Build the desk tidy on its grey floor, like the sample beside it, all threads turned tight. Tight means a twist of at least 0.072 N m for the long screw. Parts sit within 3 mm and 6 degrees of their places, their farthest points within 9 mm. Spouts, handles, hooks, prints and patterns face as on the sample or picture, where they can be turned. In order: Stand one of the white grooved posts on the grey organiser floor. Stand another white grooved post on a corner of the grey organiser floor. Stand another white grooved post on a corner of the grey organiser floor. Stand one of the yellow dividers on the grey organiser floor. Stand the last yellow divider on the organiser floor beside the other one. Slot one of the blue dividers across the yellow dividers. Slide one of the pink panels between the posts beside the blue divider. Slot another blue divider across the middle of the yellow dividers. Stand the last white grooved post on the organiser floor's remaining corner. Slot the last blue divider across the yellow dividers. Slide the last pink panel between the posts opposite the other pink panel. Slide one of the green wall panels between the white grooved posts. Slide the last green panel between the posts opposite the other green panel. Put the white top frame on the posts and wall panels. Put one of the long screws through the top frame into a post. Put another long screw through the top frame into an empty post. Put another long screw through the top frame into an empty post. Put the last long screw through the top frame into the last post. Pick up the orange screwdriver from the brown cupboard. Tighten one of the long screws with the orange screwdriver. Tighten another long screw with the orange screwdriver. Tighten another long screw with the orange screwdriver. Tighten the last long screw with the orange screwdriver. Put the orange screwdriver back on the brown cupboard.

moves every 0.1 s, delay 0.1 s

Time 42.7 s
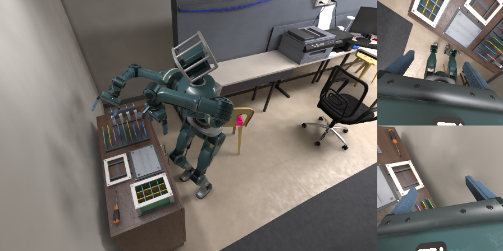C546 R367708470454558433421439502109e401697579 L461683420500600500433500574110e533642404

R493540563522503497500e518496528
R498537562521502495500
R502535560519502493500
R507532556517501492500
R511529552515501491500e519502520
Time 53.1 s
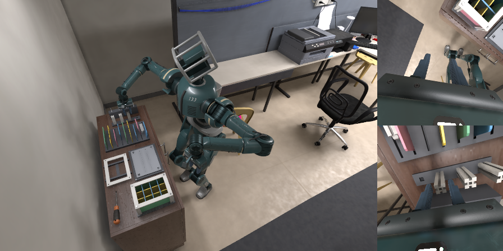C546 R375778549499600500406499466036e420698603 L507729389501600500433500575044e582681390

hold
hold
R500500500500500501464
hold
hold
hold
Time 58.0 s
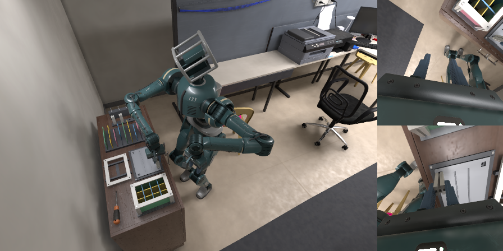C546 R446773429500600499406500466022e411701493 L507729389501600500433500574044e582681390

R499504499
R499505499
R500505500501500500500
R500505500
R500505500
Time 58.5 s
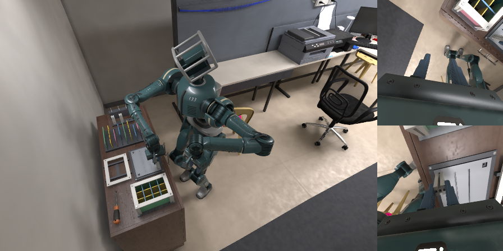C546 R445776429500600500406500466022e411702492 L507729389501600500433500574044e582681390

R499504500
R500504500
R500504500
hold
hold
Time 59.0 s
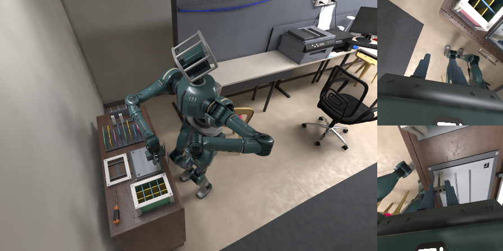C546 R445778429500600500406500466022e411703492 L507729389501600500433500575044e582681390

R500502500500500500510
hold
hold
hold
R500496500
R500489500
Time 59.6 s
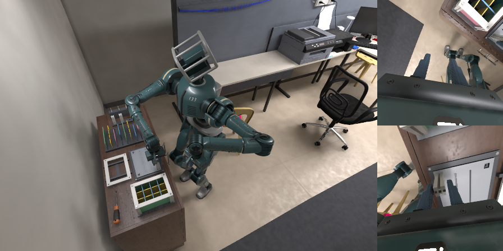C546 R445778429500600500406500466032e412704492 L507729389501600500433500575044e582681390

R498479501
R496471505
R489472515500500500504e486481515
R478480528e478485529
R470490538e473490540
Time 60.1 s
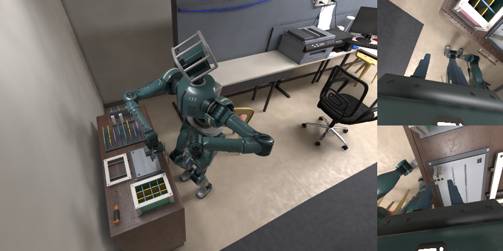C546 R443767431500600499406500466036e408697496 L507730389501600500433500574044e582681390

R467496541e474494545
R467499542e477497547
R467501542e481498548
R466500542e484497550
R466500543e488498551
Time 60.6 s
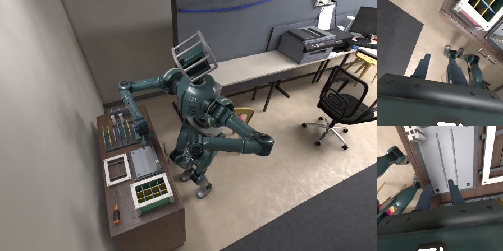C546 R427764453500600499406500466036e396694520 L507730389501600500433500574044e582681391

R467500543e492498551
R467501542e496499551
R467500542e499499553
R467500542
R466500542
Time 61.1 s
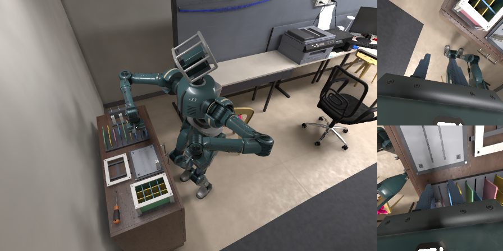C546 R409764477500600499406500466036e392694548 L507729389501600500433500574044e582681391

R467502542
R467500542
R467500542
R467500542
R467500542
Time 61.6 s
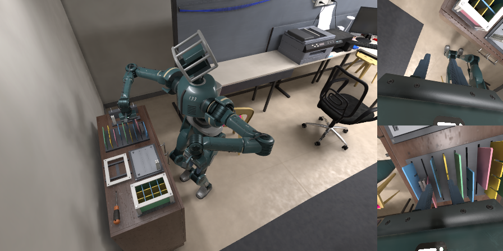C546 R391764501500600499406499466036e398695574 L507729389501600500433500575044e582680390

R466500543
R467500542
R466500542
R466500542
R468502541
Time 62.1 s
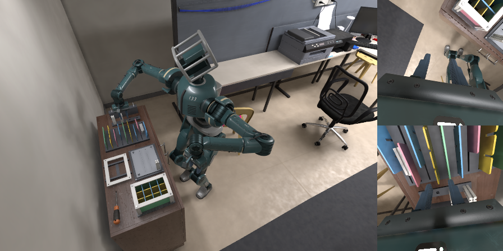C546 R374764525499600500406499466036e408696590 L507729389501600500433500574044e582680390

R470505538
R477509528
R488513515
R496511506
R499505501
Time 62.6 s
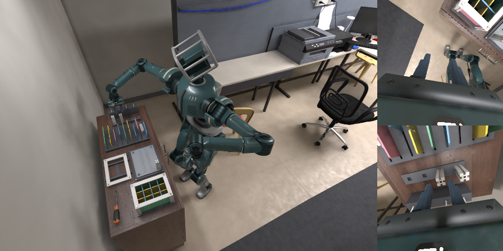C546 R361768543499600500406500466036e412697595 L507729389501600500433500574044e582680390

hold
hold
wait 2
R500500499
hold
hold
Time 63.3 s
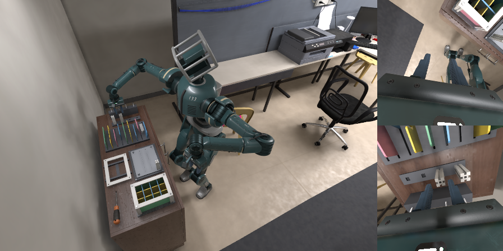C546 R361769543499600500406499466036e412697595 L507729389501600500433500575044e582680390

hold
R500504500e501506501 Le500504500
R500509500
R500516501
R499519500
R500517500
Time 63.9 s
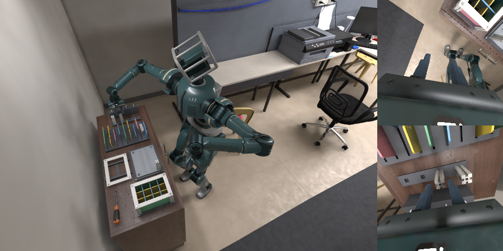C546 R361773543499600501406499466036e411699594 L507729389501600500433500575044e582681391

R500511500
R500506500
hold
hold
R500499500500500500464
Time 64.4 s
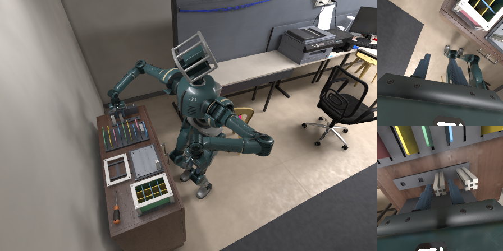C546 R361779543499600501406499466036e410699593 L507729389501600500433500575044e582681391

hold
hold
hold
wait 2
R500499500
R500493500
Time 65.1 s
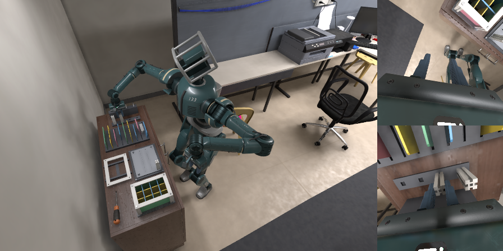C546 R361778543499600501406499466022e410699593 L507729389501600500433500575044e582681391

R500485500
R501472498
R504461493
R509459482
R514464471
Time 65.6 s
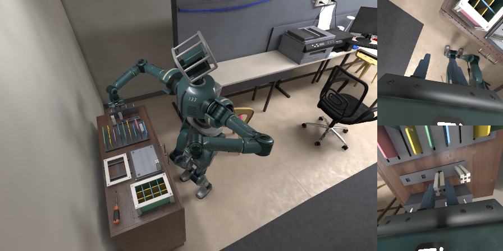C546 R362767542499600500406499466022e412698595 L507729389501600500433500574044e582681391

R518475461
R520485456
R521492453e482495475 Le499500500
R522497453
R522499452
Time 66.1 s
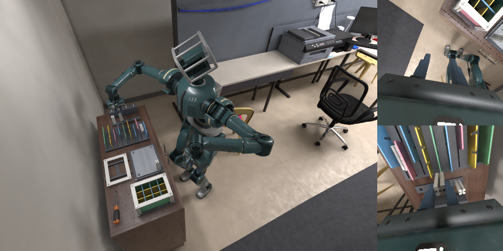C546 R369755523499600500406499466022e405696586 L507729389501600500433500575044e582681390

R522500453
R522500452
R522500453e486496460
R522500453
R522500453
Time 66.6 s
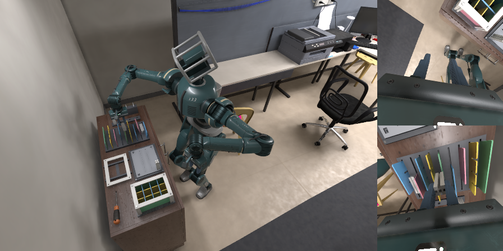C546 R382755494500600500406500466022e396695567 L507729389501600500433500575044e582681391

R522500452
R522500452
R522500452e499497452
R522500452
R521499453
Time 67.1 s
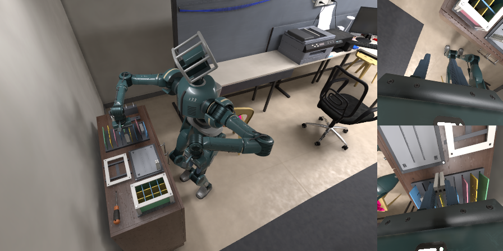C546 R393755468500600500406500466022e392695542 L507730389501600500433500574044e582682391

R522499453
R522500453
R522501452e515501454
R522503453e519501453
R522507454e522502456
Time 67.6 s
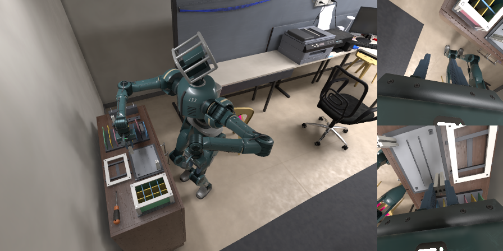C546 R403755444500600500406500466022e397695515 L507729389501600500433500575044e582681391

R520516456
R518523460
R513533471
R508538481
R503532492
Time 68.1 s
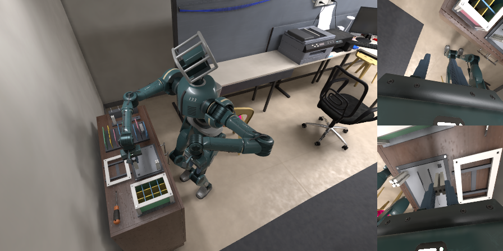C546 R414765420500600500406500466022e410701493 L507729389501600500433500574044e582681391

R501521498
R499510500
hold
hold
hold
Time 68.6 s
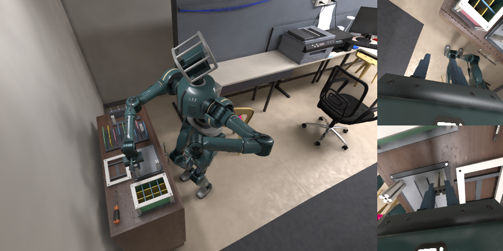C546 R414775418500600500406500466022e413707491 L507729389501600500433500575044e582681391

hold
hold
R500499501
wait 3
R500501500
R500502499
R500503499500500501500
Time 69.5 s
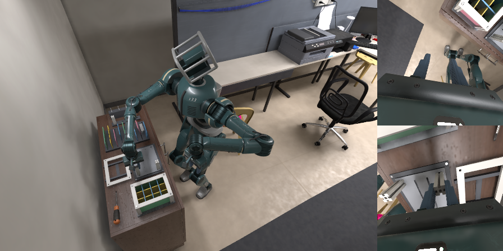C546 R414775418500600500406500466022e413707491 L507729389501600500433500574044e582681391

R500504499
R500505500
R500505500
R500504500
R500504500
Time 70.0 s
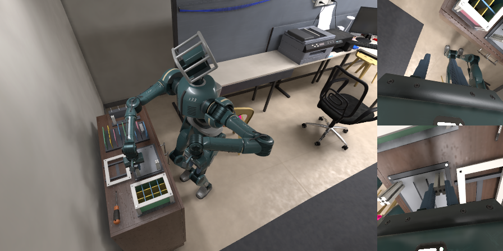C546 R414777418499600500406499466022e413708491 L507729389501600500433500574044e582681391

R500503500
hold
hold
R500500500
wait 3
R500500500500500500510
hold
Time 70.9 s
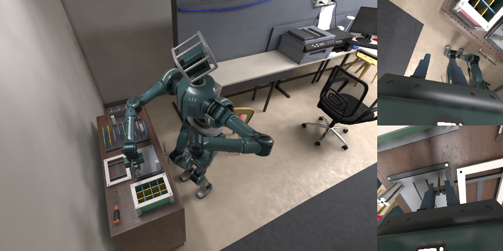C546 R414778418499600500406499466022e413708491 L507729389501600500433500575044e582681391

hold
hold
R500498500
R500492500
R499484501
R498474504
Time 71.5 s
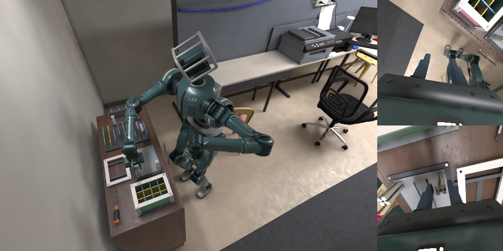C546 R414777418499600500406499466032e413708491 L507729389501600500433500575044e582681391

R493471512501500500504
R485477525
R477488537e473490536
R473495544e472492543
R473499545500500499500
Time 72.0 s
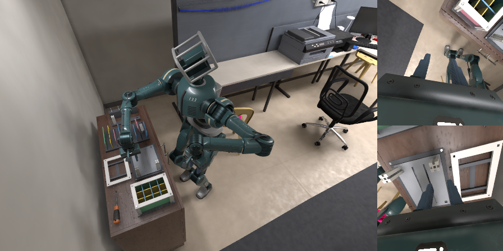C546 R410765425499600500406499466032e404701501 L507730389501600500433500574044e582681390

R473500545
R473500545
R473500546
R473500545500500500500e489495546
R473501545
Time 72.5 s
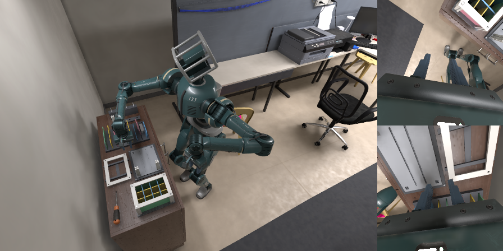C546 R396764450499600500406499466036e394700526 L507730389501600500433500574044e582681391

R473500545
R472499545
R473501545
R473501545e504498541
R473500545e505496537
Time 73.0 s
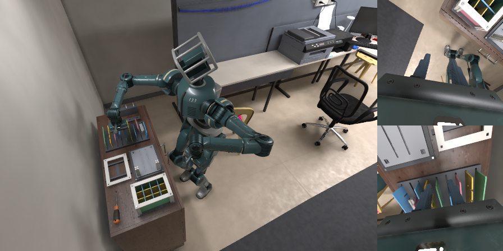C546 R381764478499600500406499466036e392700550 L507729389501600500433500575044e582682391

R472500545e507496535
R472501545
R473499544
R473500546
R473500545
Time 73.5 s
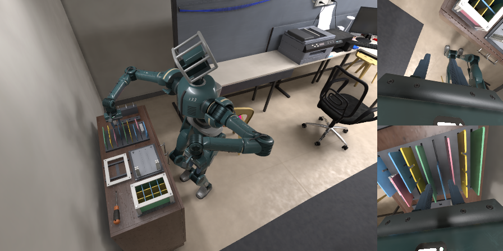C546 R366764503499600500406499466036e397698570 L507729389501600500433500574044e582681391

R472500545
R473500545500500500500
R473502544
R475505541
R480508533
